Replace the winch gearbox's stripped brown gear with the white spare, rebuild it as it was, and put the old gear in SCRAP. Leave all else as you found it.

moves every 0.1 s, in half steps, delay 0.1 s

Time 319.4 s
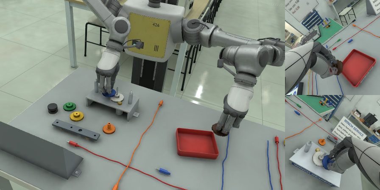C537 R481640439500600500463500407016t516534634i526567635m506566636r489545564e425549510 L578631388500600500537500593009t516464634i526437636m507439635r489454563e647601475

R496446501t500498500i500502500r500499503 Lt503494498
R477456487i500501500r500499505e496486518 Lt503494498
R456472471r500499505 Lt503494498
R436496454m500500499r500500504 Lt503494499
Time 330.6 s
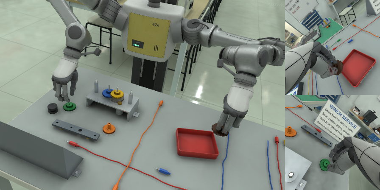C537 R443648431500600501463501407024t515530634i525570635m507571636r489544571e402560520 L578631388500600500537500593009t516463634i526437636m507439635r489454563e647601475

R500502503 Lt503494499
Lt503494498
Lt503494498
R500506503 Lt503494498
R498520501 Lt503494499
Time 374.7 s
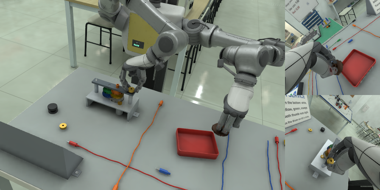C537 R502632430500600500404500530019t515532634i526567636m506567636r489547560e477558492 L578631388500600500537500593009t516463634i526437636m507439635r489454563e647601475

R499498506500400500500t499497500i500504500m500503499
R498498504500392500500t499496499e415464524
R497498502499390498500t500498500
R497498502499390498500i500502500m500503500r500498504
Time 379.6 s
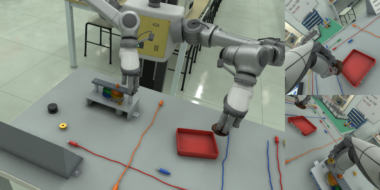C537 R502632430501600500500500400016t516534634i526565636m506567635r489546560e426556503 L578631388500600500537500593009t516463634i526437636m507439635r489454563e647601475

R498498501500618503500t500515495e628472472
R498498501500618503500t500516495
R500498503502618503500t500516495
R498500504502618503500t499517495e628510475
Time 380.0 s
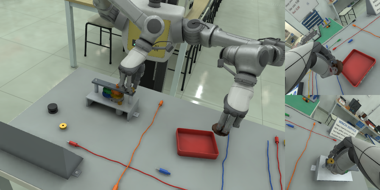C537 R502632430501600499426500433016t516533634i526564636m506566635r489546560e449550499 L578631388500600500537500593009t516463634i526437636m507439635r489454563e647601475

R498498504501618502500t499517495
R501498504501616502500t499517495e613536475
R500500503503616500500t499517495
R501498504503590500500t499517495e571550474
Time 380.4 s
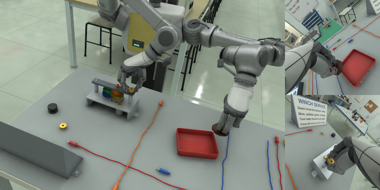C537 R502632429501600499400501509016t516533634i526564636m506566635r489546560e471553494 L578631388500600500537500593009t516463634i526437636m507439635r489454563e647601475

R501498504503548500500t499517495
Rt499517495m501494498
Rt499517495
Rt498516495
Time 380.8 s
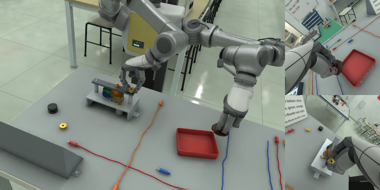C537 R502632430500600499408501540016t516533634i526564636m507566635r489546560e480558492 L578631388500600500537500593009t516463634i526437636m507439635r489454563e647601475

R501498504501498502500t499508498i499496499m499497499
R501496504501496502500t500499500i500499500m499500500
R501496504500484500500i500500499
R498496504500464500500t500499500i500500499m500501500 Lt502493498i500504499m499503499
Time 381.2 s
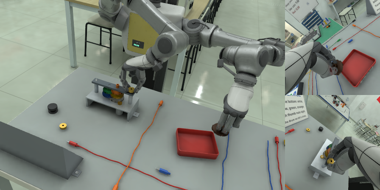C537 R502632430499600500407499538018t515532634i526565636m506567635r489546560e480558492 L578631388500600500537500593009t516463634i526437636m507439635r489454563e647601475

R498496504500438500500i499500500
R498496504500414500500t500499500i499501500m500501500
R501498504500398497500t499496500i500504500m500504500
R498498504500392497500e419464526
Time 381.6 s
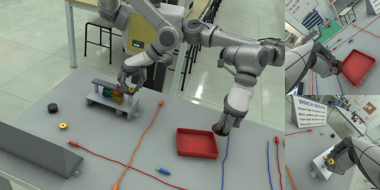C537 R502631430499600500400499499021t515531634i526567636m506568635r489546560e474552495 L578631388500600500537500593009t516463634i527437636m506439635r489454563e647601475

R498498504500390500500t500498500
R498498504500390500500t500501500i500504500r500498505
R500500503499390498500m500501500e387504518
R497500502500390497500i500502500r500500507
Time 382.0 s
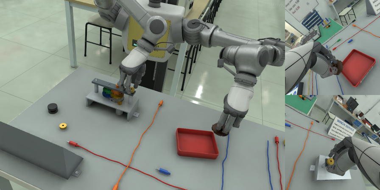C537 R502631430499600500437500422028t515528634i526572636m506572635r489545563e455546500 L578631388500600500537500593009t516463634i527437636m506439635r489454563e647601475

R498500504500390497500r500499506e383530516
R497498502500392497500r500499505
R497498502500394497500r500499503e406542513
R496498501500396497500r500500502
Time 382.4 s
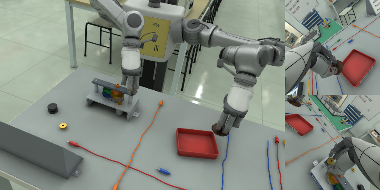C537 R502632430499600500502500400028t515528634i526573636m506573635r489544569e432551504 L578631388500600500537500593009t516463634i527437636m506439635r489454563e647601475

R496498501500402497500
R496498498499408496500e449566484
R499498498500410497500e446612461
R497500500502406499500e458650441
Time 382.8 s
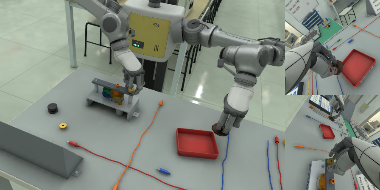C537 R502631430499600499572500431028t515528634i526573636m506573635r489544571e419560504 L578631388500600500537500593009t516463634i527437636m506439635r489454563e647601475

R496500501502398499500
R497500502503392498500
R501498504504388499500
R501500504503388500500
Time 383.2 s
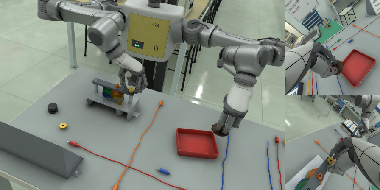C537 R502631430499600499600501497028t515528634i526573636m506573635r489544571e416585493 L578631388500600500537500593009t516463634i527437636m506439635r489454563e647601475

R501502502503392500500e608536443 Lt502494499i498505499
R500502503503426500500
R501498504503468500500
hold
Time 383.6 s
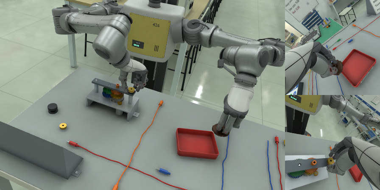C537 R502632429500600499583500556028t515528634i526573636m506573635r489544571e433593483 L578631388500600500537500593009t516463634i526437636m506439635r489454563e647601475

hold
Rt500502500i500498500m500499500
R500500503t501505500i500494500m500495500
Rt501505500i500494500
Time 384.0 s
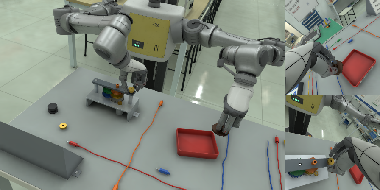C537 R502632430500600500582500557026t515530634i526572636m506572635r489544571e434593482 L578631388500600500537500593009t516463634i526437636m506439635r489454563e647601475

Rt501505500i500494500m500495500
Rt500499500i500494500m500495500
Ri499498500m500495500
Rt501505499i499496499m500499499
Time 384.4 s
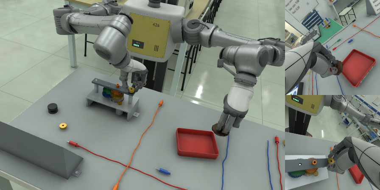C537 R502632430500600500582500557019t515531635i526566637m506566636r489544571e434593482 L578631388500600500537500593009t516463634i526437636m506439635r489454563e647601475

Rt502513497i499494498m500498498r500500498
Rt502519495i499491497m500495497r500500497
Rt502520494i498490496m500493497r500500497 Lm501501500
R498498504500502500500t502519494i498489496m500492497r500500497
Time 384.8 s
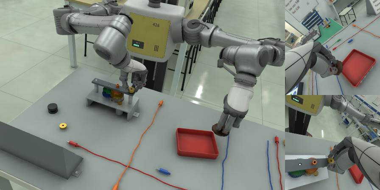C537 R502632430500600500582500557016t516533634i526566636m506566635r489544569e434594482 L578631388500600500537500593009t516463634i526437636m506439635r489454563e647601475

R498498504500536500500t502518494r500500497
R498498504500582500500t501517495i498490497m500494497r500500497e423484535
R497498505499608498500t502518494m500493497r500501497
R497498505499616498500t502518494i498489496r500501497e416446562
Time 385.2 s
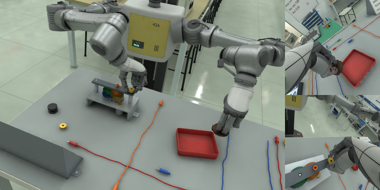C537 R502632429499600500597501523016t516534634i526566636m507566635r489544565e426592486 L578631388500600500537500593009t516463634i526437636m507439636r489454563e647601475

R498498504499612498500t502518494r500501497
R501498504499606498500t502518495r500501497e471408556
R499498506498600497500t502518495e499398550
R499498506498596497500t502518495r500501498
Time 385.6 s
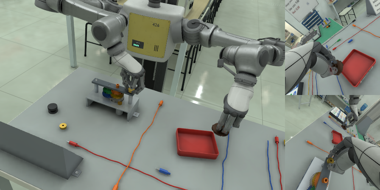C537 R502632429499600501589501455016t516533634i527565636m507565635r489545562e414577498 L578631388500600500537500593009t516463634i526437636m507439636r489454563e647601475

R499498506499594498500t502518494r500501499
R501498504498602501500t502518494i497489497m499493497
R501498504498610501500t502518495
R501498504497616500500t502518494e584460477
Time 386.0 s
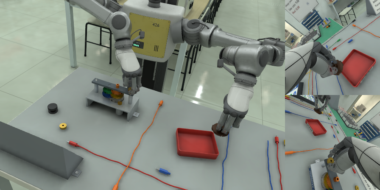C537 R502632430500600501530501405016t516534634i527566636m507565635r489546560e419562503 L578631388500600500537500593009t516463634i526437636m507439636r489454563e647601475

R502498503497616500500t502518495
R501498502498616501500t502518494e618466472
R501498502500616503500t502518494
R501498502500618503500t502518494
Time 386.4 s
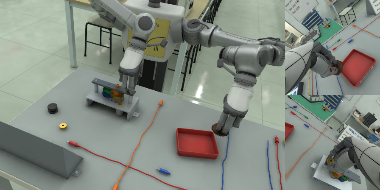C537 R502632430501600500450501413016t516533634i526566636m506565635r489546560e437554498 L578631388500600500537500593009t516463634i526437636m507439636r489454563e647601475

R500498503500618503500t502519494e631498475
R500498503500618503500t502519494
R501498502500616503500t502519494e618522478
R498498501501616502500t502519494m500494498e615532480
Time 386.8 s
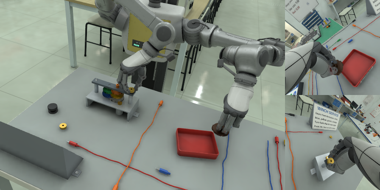C537 R502632430501600500402501479016t516533634i526565636m506565635r489546560e462553494 L578631388500600500537500593009t516463634i526437636m507439636r489454563e647602475

R501498502501608502500t502519494
R501498502501570502500t502519494 Lm499503499
R498498501500528500500t502518494
Rt502518495
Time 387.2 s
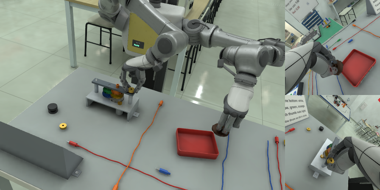C537 R502632430500600500408500539016t516533634i526566636m507565635r489546560e478559491 L578631388500600500537500593009t516463634i526437636m507439636r489454563e647602475

Rt502518494
Rt501514496i499492497m500495498
R498496501500498500500t500505499i500497499m500498499
R498496501500492500500t500499500i500501500m500501500
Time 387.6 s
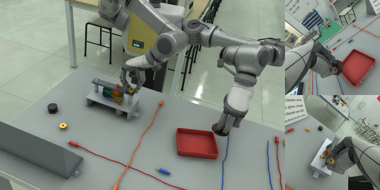C537 R502632430500600500408500540016t516533634i526566636m507565635r489546560e478560491 L578631388500600500537500593009t516463634i526437636m506439636r489454563e647602475

R498496501500474500500e499488506
R500496503498452501500t500499500i499501500m500501500
R500496503498426501500m500501500e486452531
R498496504500404500500t500497500i500503500m500503500
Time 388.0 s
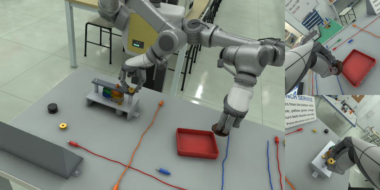C537 R502632430500600500403500523020t515531634i526568636m507567636r489546560e477556492 L578631388500600500537500593009t516463634i526437636m506439636r489454563e647601475

R498496504500392500500t499495500i500507500m500506500r500499503
R498498504499392498500i500505499r500499506
R498498504499392498500t500499500m500503500r500499506
R498498504499390498500t500501500r500499506
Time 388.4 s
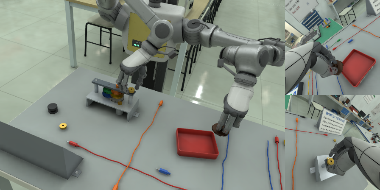C537 R502632430499600500417500444030t515527635i526573636m507573636r489545564e464547499 L578631388500600500537500593009t516463634i526437636m506439636r489454563e647601475

R500500503500390497500r500499505
R498498501500390497500t500501500r500499504e380526513
R497498502500392497500i500499500
R497498502499392498500r500499501e399542514
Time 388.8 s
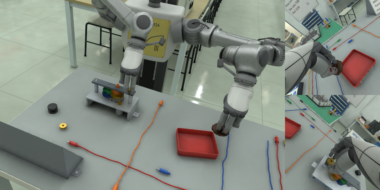C537 R502632430499600500473500404029t515528635i526573635m507573636r489544570e440548503 L578631388500600500537500593009t516463634i526437636m506439636r489454563e647601475

R496500501500396497500
R496498501500402497500
R497496500500408497500
R499498498500412497500e449582474
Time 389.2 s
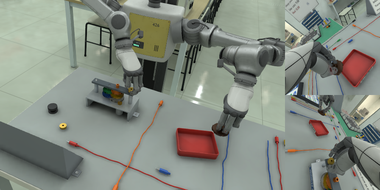C537 R502632430498600500553501415028t515528635i526572635m507573636r489543571e423555506 L578631388500600500537500593009t516463634i526437636m506439636r489454563e647602475

R499498498500412497500e446630451
R494500499502404499500
R494500499502394499500
R500500503503390498500
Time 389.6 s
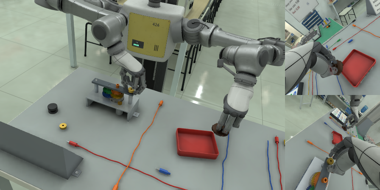C537 R502632429499600498594501466028t515528635i526572635m507573636r489543571e414575498 L578631388500600500537500593009t516463634i526437636m506439636r489454563e647601475

R501500504504390499500
R500500503503390500500
R500500503503402500500e605530445 Lt500494498m501502499
R499502506504442502500
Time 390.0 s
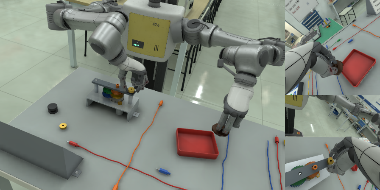C537 R502632429501600498591500542028t515528635i526572635m507573636r489543571e426591486 L578631388500600500537500593009t516463634i526437636m506439636r489454563e647601475

R499498506504480502500
hold
hold
R498500504500500500500
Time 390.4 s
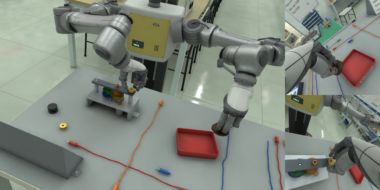C537 R502632430500600500582500557028t515528635i526572635m507573636r489543571e434593482 L578631388500600500537500593009t516464634i526437636m507439636r489454563e647601475

Rt500502500m500499500
Rt501505500i500496500m500495500
Rt501506500m500495500
Rt501505500i500495500m500494500
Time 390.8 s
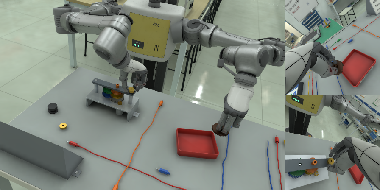C537 R502632430500600500582500557023t515531635i526570635m507570636r489543571e434593482 L578631388500600500537500593009t516464634i526437636m507439636r489454563e647601475

Rt500500499i500495500m500494500
R500498503i500495500m500494500
Rt501507498i499499499m500498498
Rt502515496i499497498m500497497r500501497
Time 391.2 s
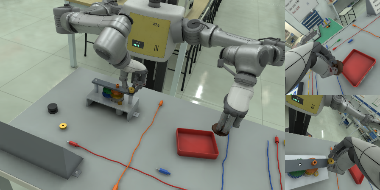C537 R502632430500600500582500557019t515531634i526566636m507566636r489543571e434593482 L578631388500600500537500593009t516464634i526437636m507439636r489454563e647601475

Rt502521494i499494497m500494496r500500497
R500498503500532500500t502519495i499492498m500492497r500500497
R500498503498578501500t501517495r500500497e428482534
R498498504498608501500t501517495r500500497
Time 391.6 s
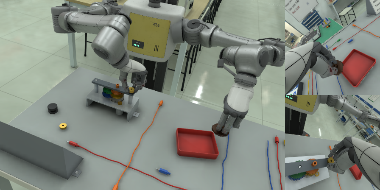C537 R502632429500600500590500543016t516535634i526567635m507566635r489544568e432592483 L578631388500600500537500593009t516464634i526437636m507439636r489454563e647601475

R498498504499616498500t501517495r500500497e416446562
R500498503498610497500t501516495r500501497
R501498504498602497500t501517495i498492497r500501497e471410556
R500498503498596497500t501517495r500501497e503394552
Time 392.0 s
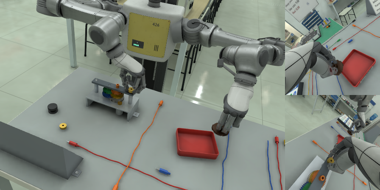C537 R502632430499600500594501466016t516535634i526567635m507566635r489544564e415581495 L578631388500600500537500593009t516464634i526437636m507439636r489454563e647601475

R500498503499594498500t502517495
R501498504499594498500t502518495r500501498
R501498504499598498500t502517495
R500498503498606501500t502517495r500502499
